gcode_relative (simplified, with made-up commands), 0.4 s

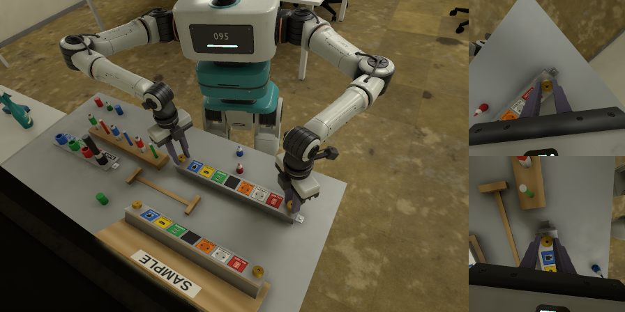R 420 -112 66, 1 0 -100, -81 58 -1, 31. L 544 269 67, 0 0 -100, 81 58 0, 25. Base. Camera 949 248 771, -61 -20 -77, -20 97 -9

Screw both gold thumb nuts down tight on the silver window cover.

T1 G91 G1 X0.1 Y-0.1 Z0.0 A0.3 B0.6 C-12.0 S0.4
T2 G91 G1 X0.0 Y0.0 Z0.0 A0.0 B0.2 C-12.4 S0.4
